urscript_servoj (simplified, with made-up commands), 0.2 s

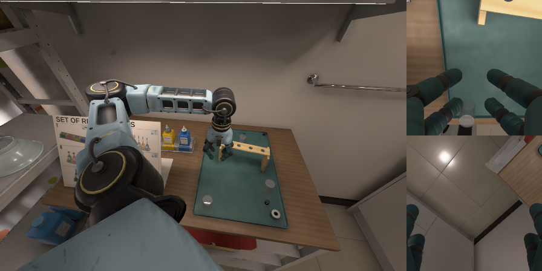R joints 124 31 -109 72 -63 98 128, 536 -189 354, 0 0 -100, 0 100 0, 112, tips 19 -66 131, 19 66 131, -19 66 131, -19 -66 131. L joints 103 88 -106 126 -92 88 -7, 366 350 155, 0 1 -100, 71 -70 -1, 25, tips 18 21 131, 19 -20 131, -19 -20 131, -19 20 131. Torso joints 722. Base. Head 55 43. Camera 101 69 607, 42 60 -68, 82 -58 0
right: servoj([2.1593, 0.5371, -1.9110, 1.2520, -1.0938, 1.7118, 2.2331])
right: rq_move(0)
right: set_thumb([0.019, -0.066, 0.131])
right: set_index([0.019, 0.066, 0.131])
right: set_middle([-0.019, 0.066, 0.131])
right: set_ring([-0.019, -0.066, 0.131])
left: servoj([1.7990, 1.5432, -1.8470, 2.1979, -1.6020, 1.5360, -0.1276])
left: rq_move(198)
left: set_thumb([0.018, 0.021, 0.131])
left: set_index([0.019, -0.020, 0.131])
left: set_middle([-0.019, -0.020, 0.131])
left: set_ring([-0.019, 0.020, 0.131])
set_torso([0.722])
set_base([0.000, 0.000, 0.0000])
set_head([0.9569, 0.7511])

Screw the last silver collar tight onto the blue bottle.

left: servoj([1.7266, 1.3279, -1.8609, 2.1893, -1.6177, 1.4345, 0.4694])
left: rq_move(199)
left: set_index([0.019, -0.021, 0.131])
left: set_middle([-0.019, -0.020, 0.132])
set_base([0.000, 0.000, 0.0003])
